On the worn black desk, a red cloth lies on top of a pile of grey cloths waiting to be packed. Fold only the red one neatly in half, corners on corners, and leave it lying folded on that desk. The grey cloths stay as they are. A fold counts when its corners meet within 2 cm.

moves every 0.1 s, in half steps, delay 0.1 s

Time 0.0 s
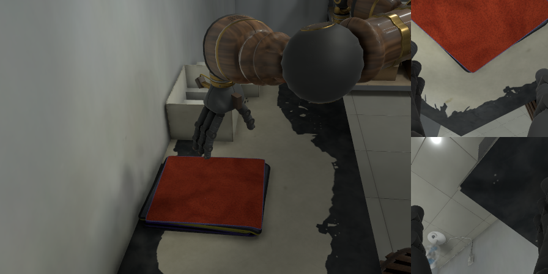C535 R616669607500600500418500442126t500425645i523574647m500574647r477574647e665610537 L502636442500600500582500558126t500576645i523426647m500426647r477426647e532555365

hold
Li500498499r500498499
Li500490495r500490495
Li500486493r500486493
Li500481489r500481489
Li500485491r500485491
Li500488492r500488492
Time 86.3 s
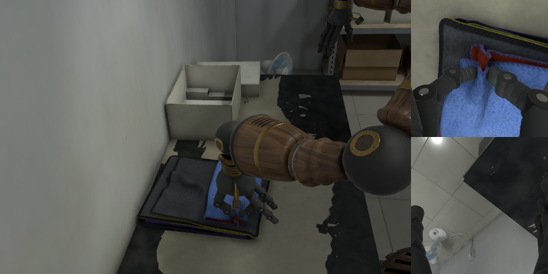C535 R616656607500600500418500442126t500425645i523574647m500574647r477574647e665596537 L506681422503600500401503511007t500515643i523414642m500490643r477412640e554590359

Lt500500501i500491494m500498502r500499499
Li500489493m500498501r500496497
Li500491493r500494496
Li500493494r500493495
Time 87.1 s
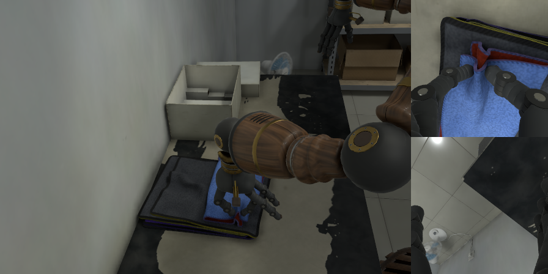C535 R616656607500600500418500442126t500425645i523574647m500574647r477574647e665596537 L506680422503600500401503511009t500515644i523402633m500488646r477404634e554590359

Lt500478489i500504503m500530482r500507505
Li500506504r500507504
L500504500i500507505r500507504
L498510500i500507504r500507504
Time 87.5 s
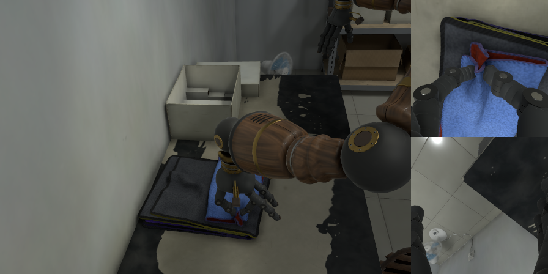C535 R616656607500600500418500442126t500425645i523574647m500574647r477574647e665596537 L506680422503600500401503511003t500511643i523406636m500490644r477410638e554590359

L498512500i500507504r500506504
L498510500i500506503r500506503
L500508498i500506503r500507503
L500506498i500505503m500529483r500504502
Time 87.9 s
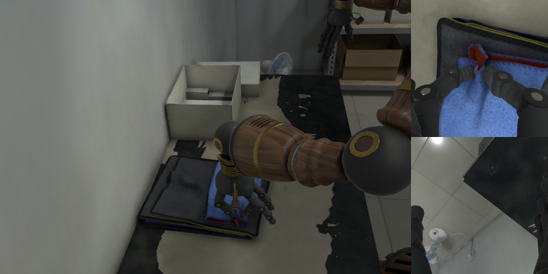C535 R616656607500600500418500442126t500425645i523574647m500574647r477574647e665596537 L506682422503600500401503511003t500511643i523416642m500490644r477418643e555593361

Lt500489494i500498499m500519490r500496498
Lt500506500i500487492m500498499r500484491
Lt500518501i500485490m500483502r500485491
Lt500519501i500486490m500479502r500484489
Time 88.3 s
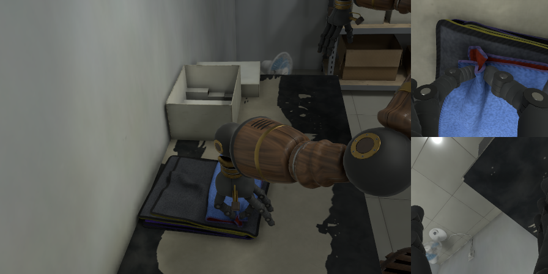C535 R616656607500600500418500442126t500425645i523574647m500574647r477574647e665596537 L506683422503600500401503511007t500514643i523411639m500489644r477411639e555593361

Lt500519501i500489492m500481502r500489492
L500500500t500515501m500492501
Lt500511501r500497497
hold
